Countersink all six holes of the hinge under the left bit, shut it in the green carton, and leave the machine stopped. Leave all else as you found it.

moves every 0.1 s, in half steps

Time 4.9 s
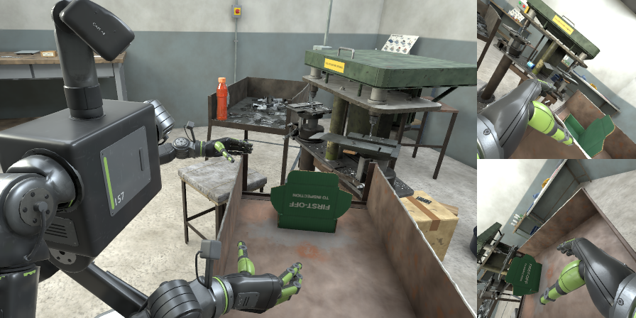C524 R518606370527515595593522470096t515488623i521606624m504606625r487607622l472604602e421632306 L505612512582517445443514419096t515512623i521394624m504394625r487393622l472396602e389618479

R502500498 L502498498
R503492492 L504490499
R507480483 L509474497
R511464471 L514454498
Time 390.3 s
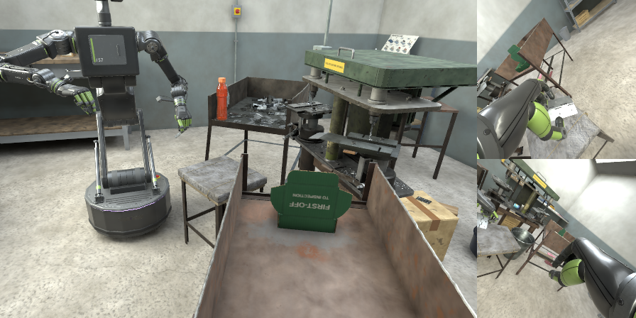C524 R351590564546588489586453479000t514536625i516558626m506543574r490540566l479539559e237555599 L430635627504599488469513594026t517481607i517424607m506455564r490458557l478459552e413597731

L483448456496514499500
L483448458496512499500
L481448458496512499500
L479448460496512499500
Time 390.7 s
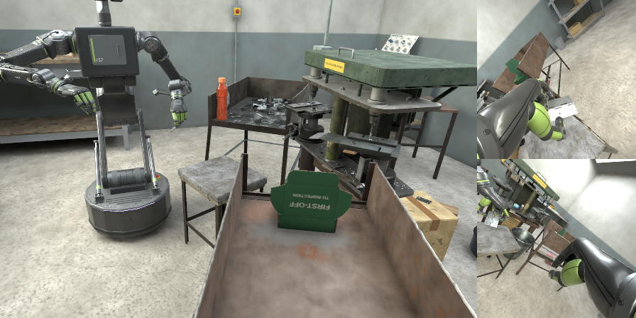C524 R351590564546588489586453479000t514536625i516558626m506543574r490540566l479539559e237555599 L426624618503599485478516596026t517481607i517424607m506455564r490458557l478459552e419598722

L476446461496514499500
L476446461494514499500
L476446461496512501500
L477446459496512501500
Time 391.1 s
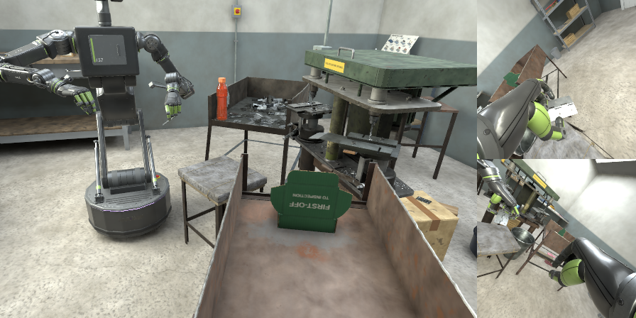C524 R351590564546588489586453479000t514536625i516558626m506543574r490540566l479539559e237555599 L421613609502598482488519597026t517481607i517424607m506455564r490458557l478459552e425599711

L479446460496512499500
L478448462496512499500
L478448462496512499500
L476446461496514499500
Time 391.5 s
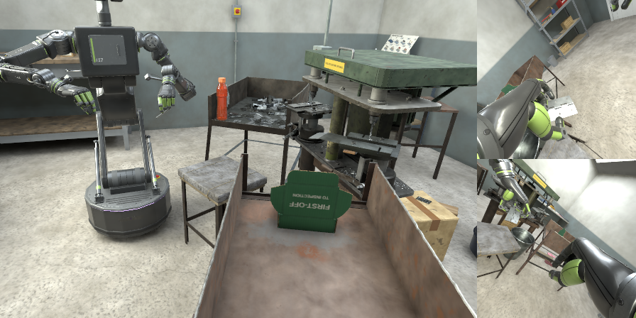C524 R351590564545588489586453479000t514536625i516558626m506543574r490540566l479539559e237555599 L416602600500598479497521598026t517481607i517424607m506455564r490458557l478459552e429598698

L478448464496512499500
L483458471496510499500
L487470480496508501500
L492484490
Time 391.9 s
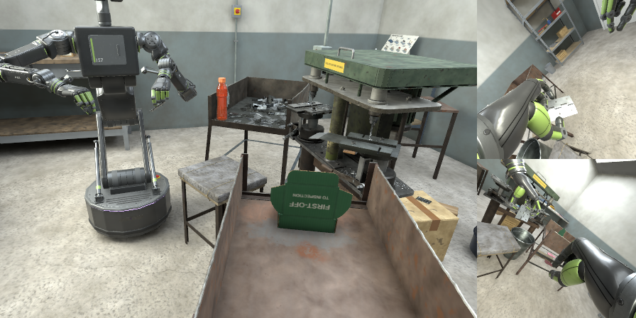C524 R351590564546588489586453479000t514536625i516558626m506543574r490540566l479539559e237555599 L412594593499597477504523597026t517481607i517424607m506455564r490458557l478459552e431596687

hold
L500496502
hold
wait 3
L501496504
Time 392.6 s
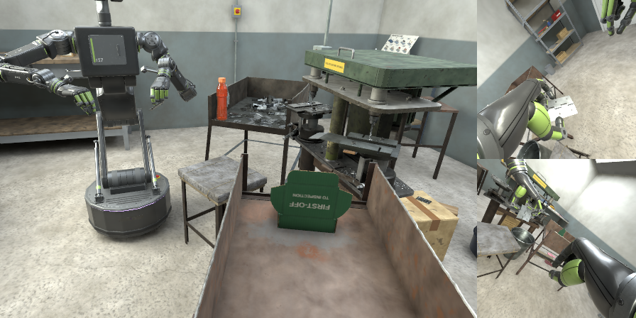C524 R350590564546588489586453479000t514536625i516558626m506543574r490540566l479539559e237555599 L412593592498597476505524597026t517481607i517424607m506455564r490458557l478459552e431595686

hold
hold
hold
B502499502
B509497506
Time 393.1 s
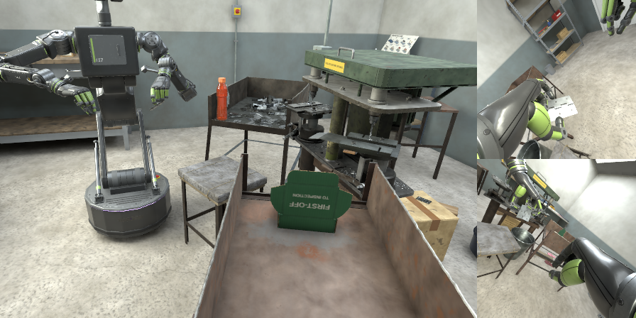C524 R351590564546588489586453479000t514536625i516558626m506543574r490540566l479539559e237555598 L412592592498597476505524597026t517481607i517424607m506455564r490458557l478459552e431595687

B518493513
B528488521
L499502494 B537485528
L497502493502500498500 B545482533
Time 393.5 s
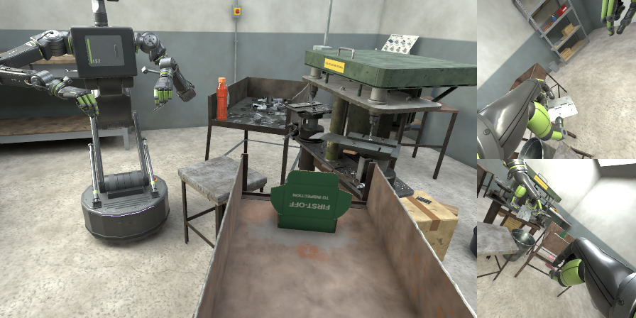C524 R359590551546588492587453485000t514536625i516558626m506543574r490540566l479539559e242555581 L418592584500597476498524597026t517481607i517424607m506455564r490458557l478459552e430595681

B551480537
B555479540
B558478543
B560477545
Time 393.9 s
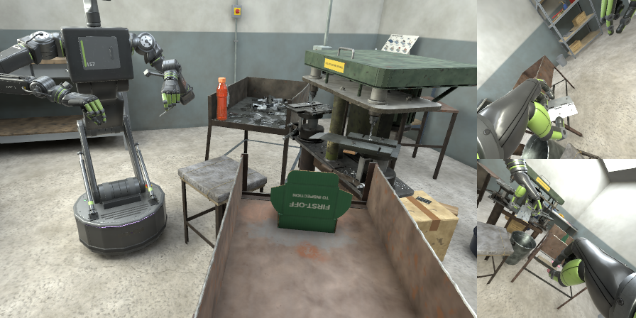C524 R375590530547588498588453496000t514536625i516558626m506543574r490540566l479539559e255555546 L430592570504597477486524596026t517481607i517424607m506455564r490458557l478459552e430595667

B561477545
B560477544
B557478542
B552480538
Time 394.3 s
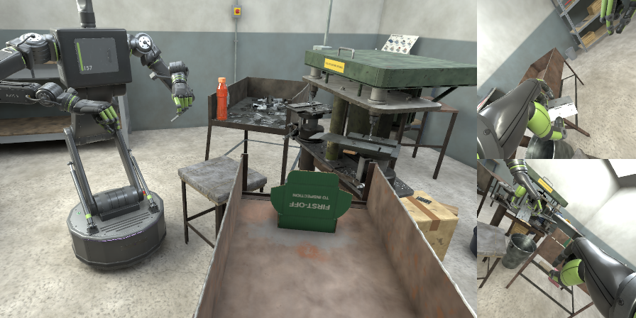C524 R395590510547588505588453508000t514536625i516558626m506543574r490540566l479539559e274555510 L444593556507597477474524594026t517481607i517424607m506455564r490458557l478459552e432595653

B546482534
B538485529
B530488523
L499496506 B522491516
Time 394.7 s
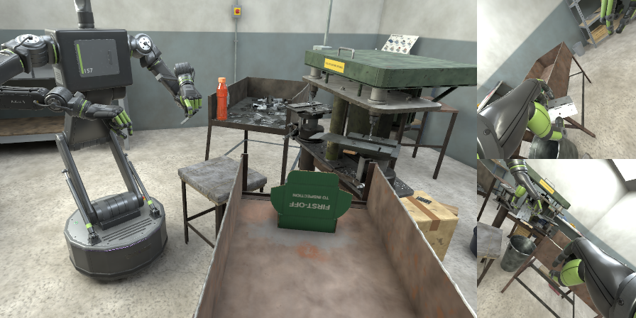C524 R409590499546588508587453515000t514536625i516558626m506543574r490540566l479539559e289555487 L454593549508597478466524591026t517481607i517424607m506455564r490458557l478459552e434595644

B512495509
B505497504
B507496505
B515492510
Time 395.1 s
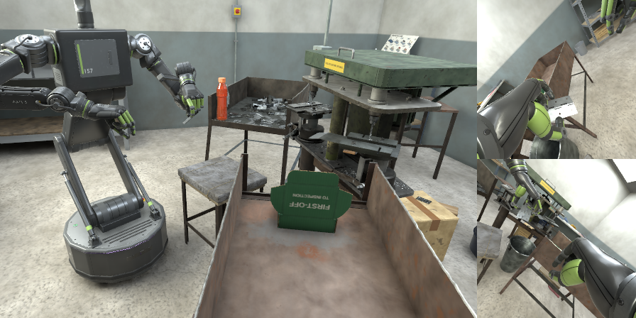C524 R412589498546588509587453517000t514536625i516558626m506543574r490540566l479539559e293555482 L456592549509597478465524590026t517481607i517424607m506455564r490458557l478459552e434595642

B525487517
B535482523
B543478529
B549475533
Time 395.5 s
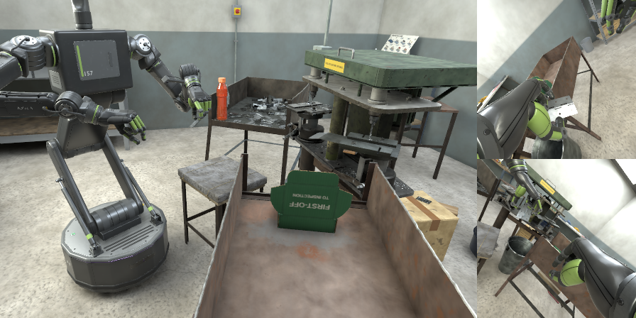C524 R425590485545588512585453523000t514536625i516558626m506543574r490540566l479539559e306555464 L465592540511597479458524587026t517481607i517424607m506455564r490458557l478459552e436595633

B553473536
B557471538
B560470541
B561470542
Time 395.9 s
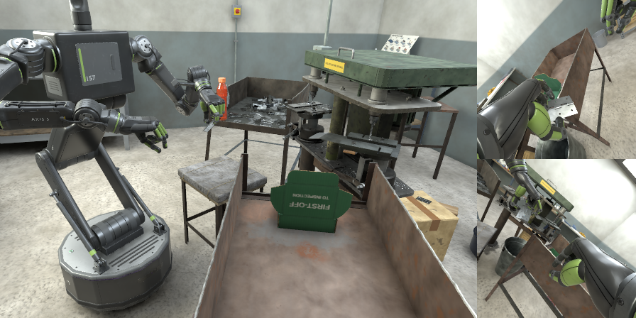C524 R447590469543588518582453533000t514536625i516558626m506543574r490540566l479539559e331555435 L480592528513597480448524582026t517481607i517424607m506455564r490458557l478459552e440595617

B560470541
B558471539
B556472538
B551474535
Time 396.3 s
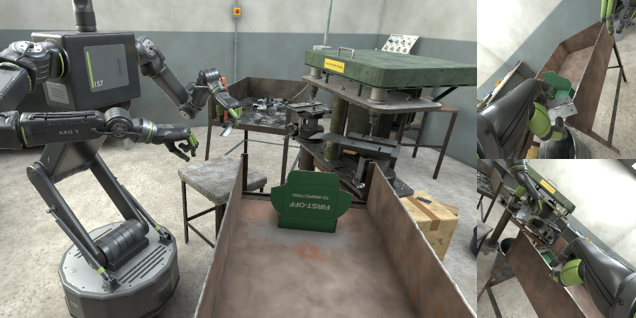C524 R470590456541588523578453542000t514536625i516558626m506543574r490540566l479539559e359555408 L496592518515597482438524575026t517481607i517424607m506455564r490458557l478459552e446595602

B544477530
B537481525
B530485520
B520489514
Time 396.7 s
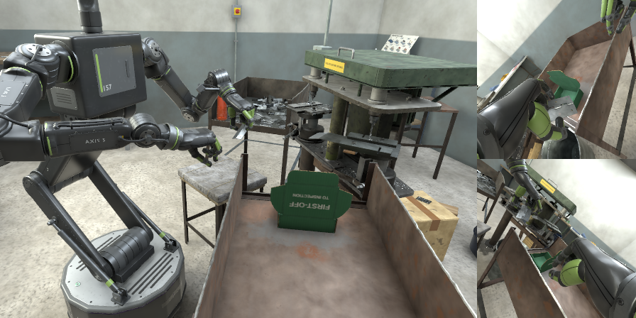C524 R485590449539588526574453548000t514536625i516558626m506543574r490540566l479539559e380555392 L507592513516597483433524571026t517481607i517424607m506455564r490458557l478459552e451595593

B511494508
B506498503
B509501502
B520503503
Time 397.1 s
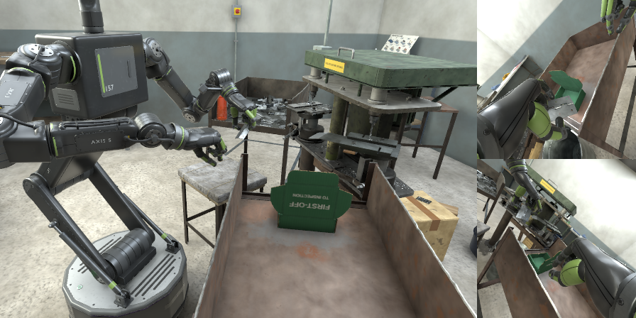C524 R488589449539588526574453549000t514536625i516558626m506543574r490540566l479539559e385555389 L509592513517597483433524570026t517481607i517424607m506455564r490458557l478459552e453595591

B532504506
B542504507
B550505509
B555506510
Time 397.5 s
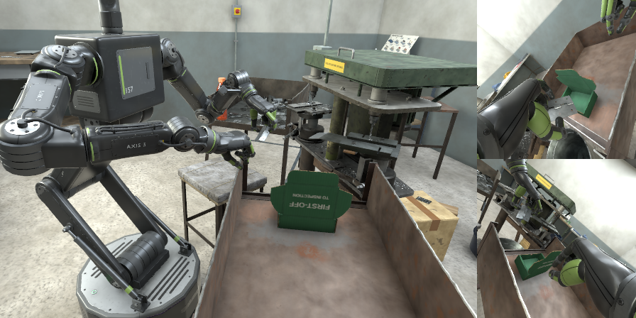C524 R509590445538588527573453550000t514536625i516558626m506543574r490540566l479539559e405555384 L529592510517597484431524568026t517481607i517424607m506455564r490458557l478459552e468595587

B556506510
B554506510
B551506509
B546505508
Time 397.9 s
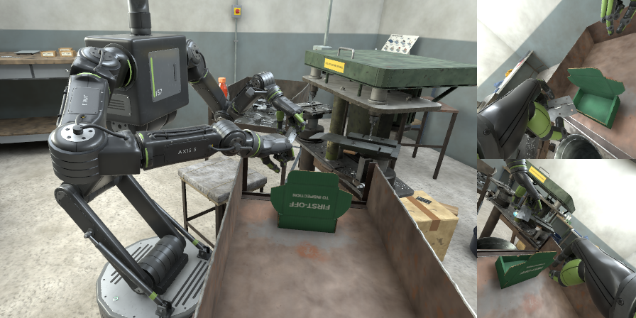C524 R534590442537588528571453552000t514536625i516558626m506543574r490540566l479539559e431555377 L551593507517597484429524566026t517481607i517424607m506455564r490458557l478459552e489595583

B538504507
B528503506
B517502503
hold
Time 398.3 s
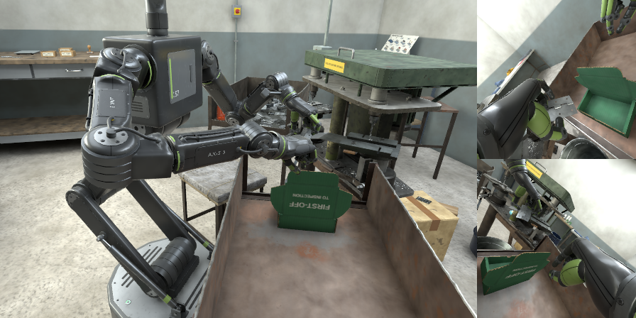C524 R545590441537588529571453553000t514536625i516558626m506543574r490540566l479539559e445555374 L562593506518597484428524565026t517481607i517424607m506455564r490458557l478459552e500595581

hold
hold
hold
hold
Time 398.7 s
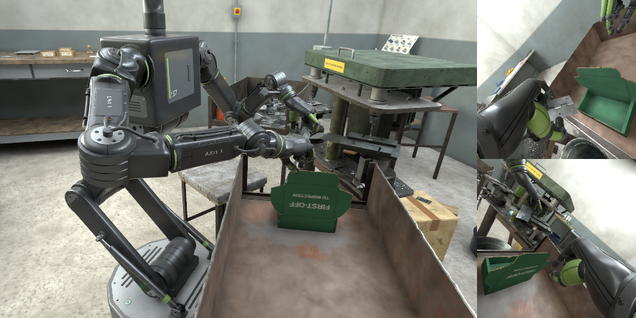C524 R544590441537588529570453553000t514536625i516558626m506543574r490540566l479539559e446555374 L561592506518597484428524565026t517481607i517424607m506455564r490458557l478459552e500595580

hold
hold
hold
hold
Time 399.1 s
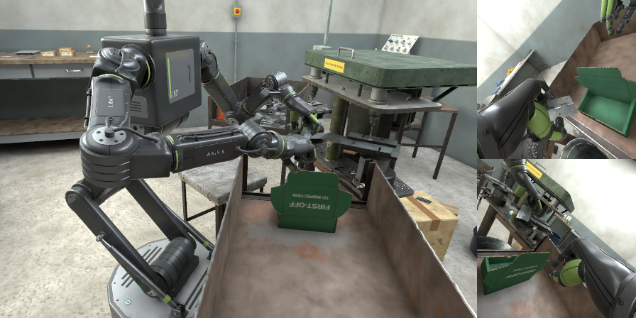C524 R545590441537588528570453553000t514536625i516558626m506543574r490540566l479539559e446555374 L561592506518597484428524565026t517481607i517424607m506455564r490458557l478459552e500595580

hold
L500512488502500502500
L500526476504502503500
L501540462505502505500
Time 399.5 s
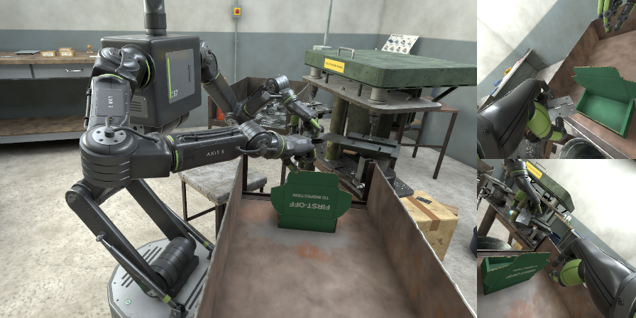C524 R545590441537588528571453553000t514536625i516558626m506543574r490540566l479539559e446555374 L561597503516598486428521566026t517481607i517424607m506455564r490458557l478459552e501596578

L500548453505502507500
L499554449505504507500
L501556449507504505500
L500558451507504505500
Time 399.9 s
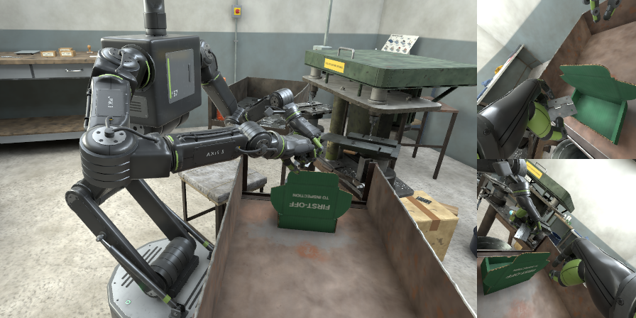C524 R545590441537588528571453553000t514536625i516558626m506543574r490540566l479539559e446555374 L561609492510599491429514569026t517481607i517424607m506455564r490458557l478459552e501599570

L500558455507502507500
L501560462505502507500
L502562468505502505500
L500564478505502505500
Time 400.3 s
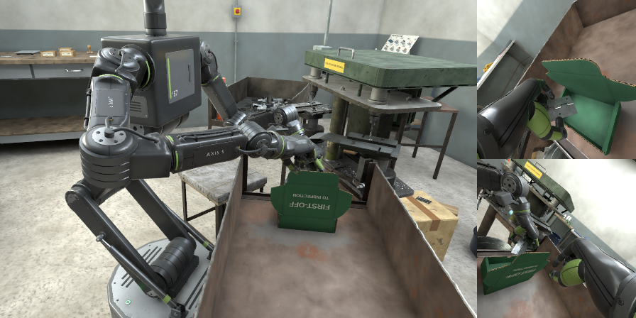C524 R545590441537588528571453553000t514536625i516558626m506543574r490540566l479539559e446555374 L561623484505600495430507571026t517481607i517424607m506455564r490458557l478459552e501601563

L499564482504500503500
L498564487504500503500
L500564490504500503500
L501562492503500505500
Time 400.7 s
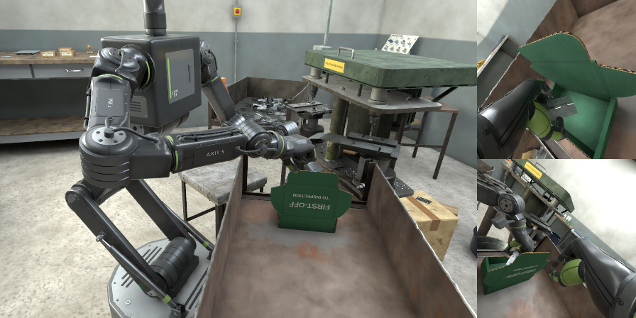C524 R545590441537588529570453553000t514536625i516558626m506543574r490540566l479539559e446555374 L561637481502600498430502571026t517481607i517424607m506455564r490458557l478459552e499602559

L499558492503500505500
L499546494
L498536498
L498530500
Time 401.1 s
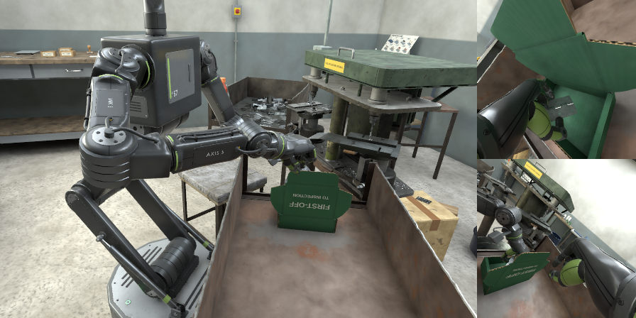C524 R545590441537588529571453553000t514536625i516558626m506543574r490540566l479539559e446555374 L561648479500600500429500571026t517481607i517424607m506455564r490458557l478459552e497603557

L498528500
L500528500
L500526500
L500520500
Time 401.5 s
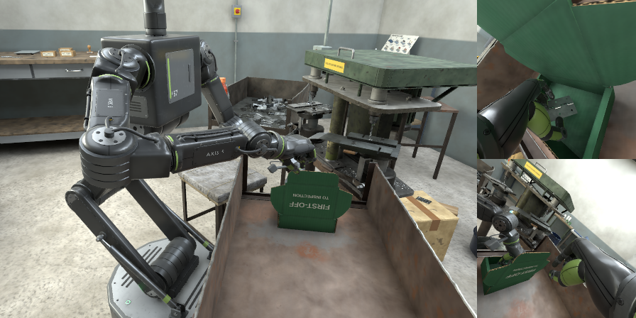C524 R545590441537588529571453553000t514536625i516558626m506543574r490540566l479539559e446555374 L561654479500600500429500571026t517481607i517424607m506455564r490458557l478459552e496604555

L500516502
L501514504
L503512505
L503512505
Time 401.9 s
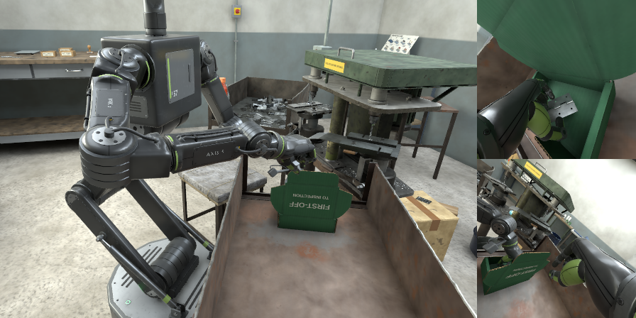C524 R545590441537588529570453553000t514536625i516558626m506543574r490540566l479539559e446555374 L562657479500600500429500571026t517481607i517424607m506455564r490458557l478459552e496604555

L503512505
L503512505
L503510505
L501504504
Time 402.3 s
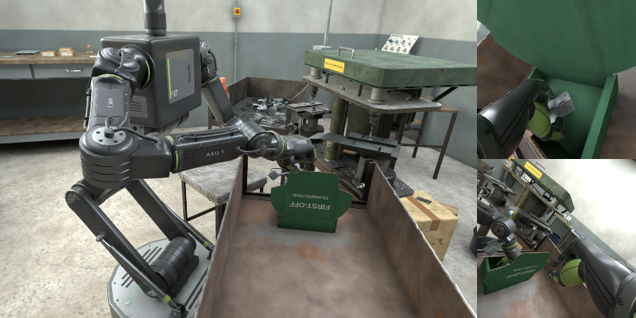C524 R545590441537588529570453553000t514536625i516558626m506543574r490540566l479539559e446555374 L563660480500600499429500571026t517481607i517425607m506455564r490458557l478459552e496604555

hold
hold
L500502502
L500506502
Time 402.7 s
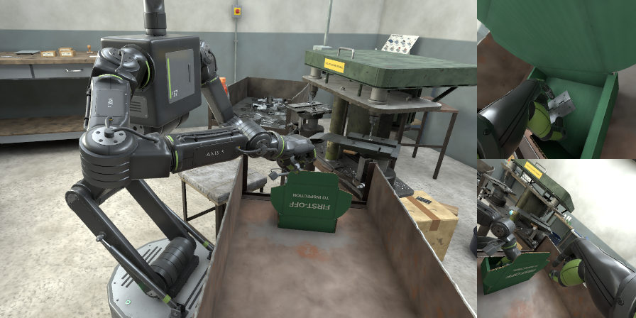C524 R545590441537588529570453553000t514536625i516558626m506543574r490540566l479539559e446555374 L563661480500600499429501571026t516481606i517425607m506455564r490458557l478459552e496604555

hold
L498504502502500500500i500503500
Lt500499500i500501500
Lt499501500i500499500
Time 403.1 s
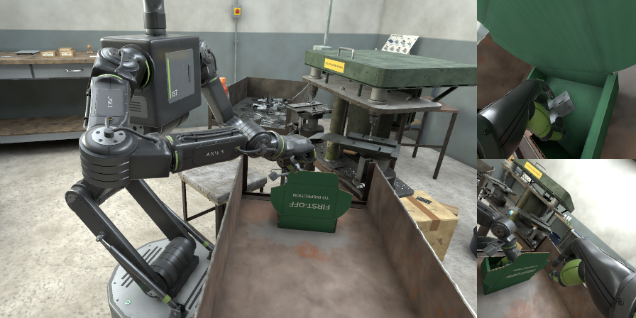C524 R544590441537588529570453553000t514536625i516558626m506543574r490540566l479539559e446555374 L563661480500600500429500571026t516481606i517424607m506455564r490458557l478459552e496604554

Lt499503501i499497501
Lt499505503i499495504
hold
Lt500504503i500496504
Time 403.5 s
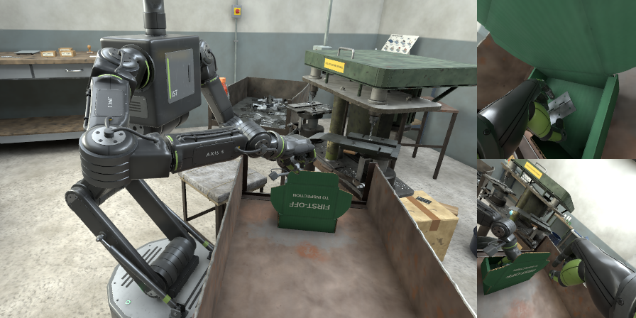C524 R544590441537588529570453553000t514536625i516558626m506543574r490540566l479539559e446555374 L563660480501600500429501571030t515484608i516423609m506455564r490458557l478459552e496604554

Lt500504503i500495503
Lt500505503i499494503
Li499494503
Lt500506502i499494502
Lt500506502i499494502
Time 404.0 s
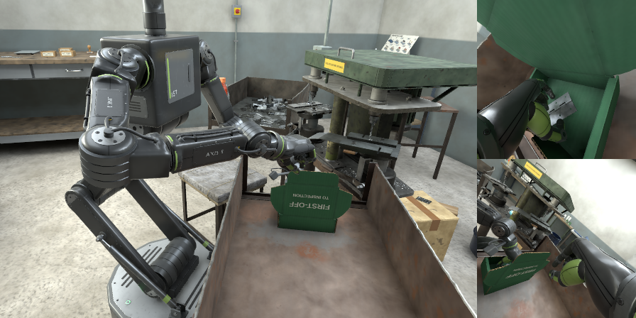C524 R544590441537588529570453553000t514536625i516558626m506543574r490540566l479539559e446555374 L563660480501600500429501571032t515485610i516421611m506455564r490458557l478459552e497604554

hold
Li499495501
Lt500505502i499495501
Lt500506502
hold
L495512507t501506502
L495502507
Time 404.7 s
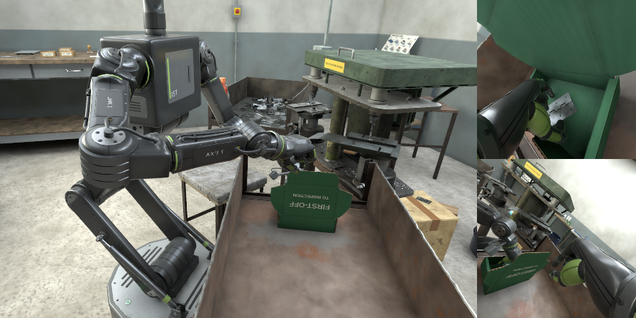C524 R544590441537588529570453553000t514536625i516558626m506543574r490540566l479539559e446555374 L563660480501600500429500571036t515487610i515417612m506455564r490458557l478459552e497604554

L495492507i500498500
L495480505
L497470504498500500500t500500499i501503499m500500501r500500501l500500501
L497456506t499497498i500504499m500501505r500501504l500501504
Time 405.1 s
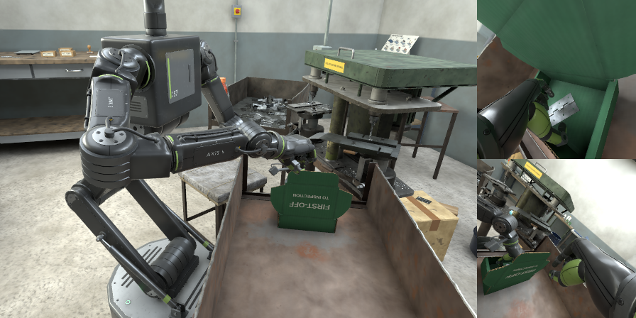C524 R545590441537588529570453553000t514536625i516558626m506543574r490540566l479539559e446555374 L563655481500600500429500571040t516491611i516417612m506455565r490458558l478459553e497604556

L497444508498500498500t499496498m500501507l500501503
L496432510496500497500m500501507l500500503
L494430511496500497500t500499500m500500505r500500502l500500503
L496440510m500500503r500500502l500500502
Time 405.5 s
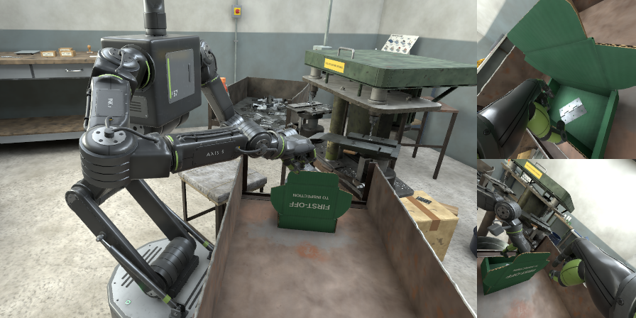C524 R545590441537588529570453553000t514536625i516558626m506543574r490540566l479539559e446555374 L562641482502600498430503571035t515487610i515419611m506457573r490459562l478460557e497603560

L497458506m500500502r500500502l500500502
L499476504r500500502l501500501
L498492502500500500500r500500502
hold
Ll500501501
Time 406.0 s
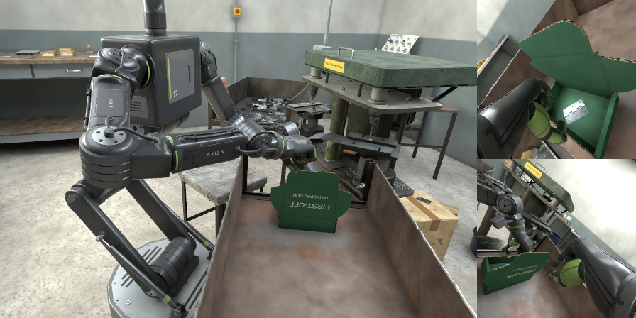C524 R545590441537588529571453553000t514536625i516558626m506543574r490540566l479539559e446555374 L562637483502600498430503571035t515487610i515419611m506457574r490459565l479460559e498602561

Li500499500r500501501
Lt513493503i500493502m500500506r500500502
Lt539474501i502471504m498490531r500503515l501502505
Lt552453489i504450495m497447551r497478547l497494528
Lt542437473i507450485m498403529r492428549l488458544
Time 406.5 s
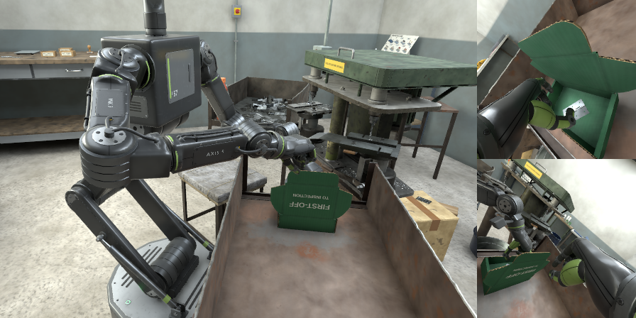C524 R545590441537588529570453553000t514536625i516558626m506543574r490540566l479539559e446555374 L562637483502600498430503571033t552466612i516390615m504446608r490461585l482461568e498602561

Lt510435464i508470485m500402495r493397516l478424524
Lt492453470i508487490r495418486l483425498
Lt485474484i505496496m501487491r500470486l496456484
Lt490493498i503502502m500508507r501497497l501489492
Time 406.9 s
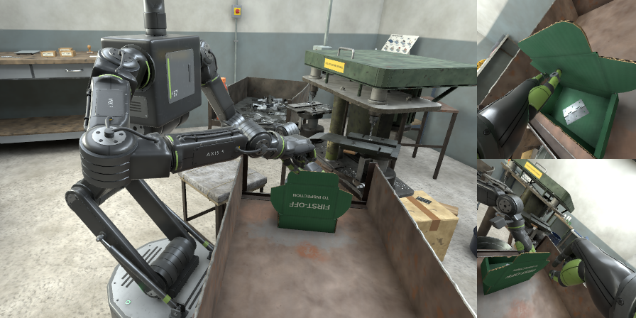C524 R545590441537588529570453553000t514536625i516558626m506543574r490540566l479539559e446555374 L562637483502600498430503571033t566403576i525359599m504350605r482361604l459386593e498602561

Lt492506511i502512511m500550522r502528516l501505504
Lt487515517i502524519m501594498r505578508l506540516
Lt479520516i502527518m501594457r507597468l515575496
Lt478516510m501558442r505570443l517571462
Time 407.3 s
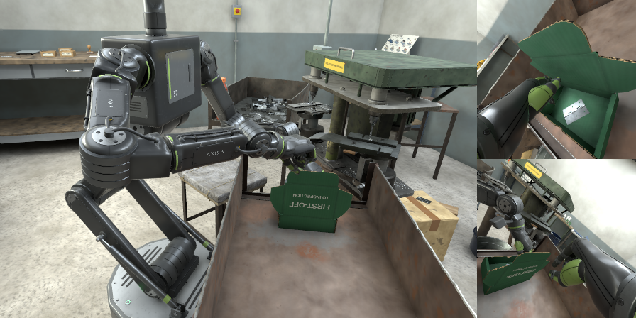C524 R545590441537588529570453553000t514536625i516558626m506543574r490540566l479539559e446555374 L562637483502600498430503571000t548412591i529380617m505445608r488439612l459426604e498602561

Lt485507502m500516460r503524448l520537453
Lt494503500i500503502l508506471
Lt499503502m500500493r500499494l499500489
R502498502 Lt500503501m500499495r500499497
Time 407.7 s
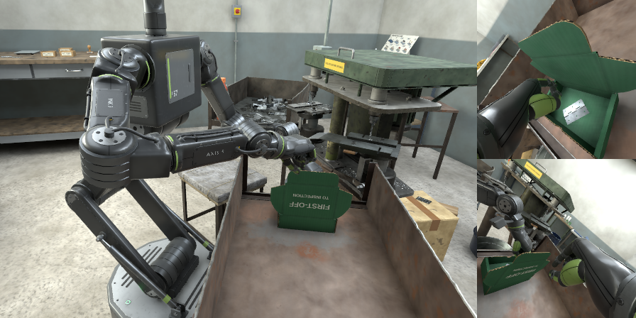C524 R545590441537588529570453553000t514536625i516558626m506543574r490540566l479539559e446555374 L562637483502600498430503571000t533420594i529389621m505461568r491463560l479463558e498602561

R516504501500498500500 Li500501500l500500497
R536510500 Ll500500498
R559516500500496498500
R578520497501494496500 L500500502
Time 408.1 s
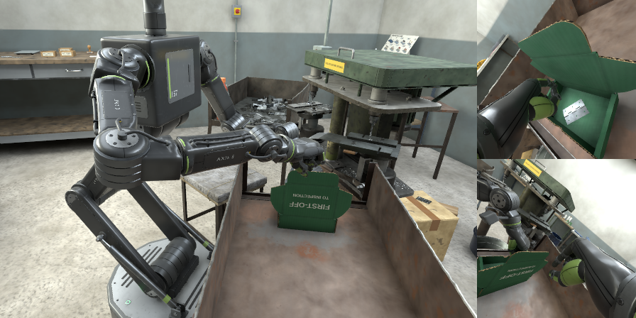C524 R552592440537588529569453555000t514536625i516558626m506543574r490540566l479539559e452558377 L562637483502600498430503571000t533422594i529390622m505460564r491462559l478463555e498602561

R590526495502494498500 L496514501498500500500
R596528496500494498500 L489532502
R595534500501492496500 L483544505498500498500
R589542503501492496500 L481550505
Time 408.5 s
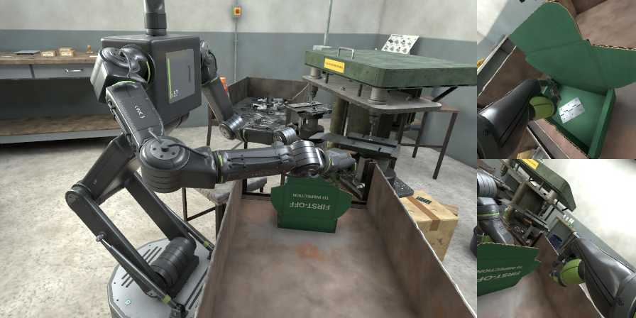C524 R573599440536587533565451558000t514536625i516558626m506543574r490540566l479539559e468566390 L560643483503600497429504571000t533422594i529390621m505460564r491462559l478463554e495604562

R568562516 L483544503
R544580526 L490532500
R523592532 L494524501
R512592535 L496520499
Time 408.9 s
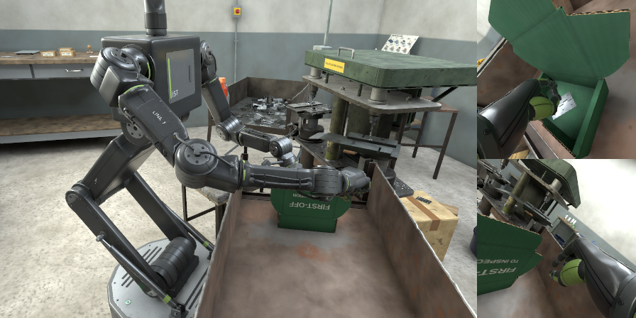C524 R584615445536587534564450559000t514536625i516558626m506543574r490540566l479539559e479574407 L558652483503600497429505571000t533422594i529390621m505460564r491462559l478463554e492605562

R509584532 L496518499
R507572530 L496518497
R503544529 L496518497
R501518529 L499518496
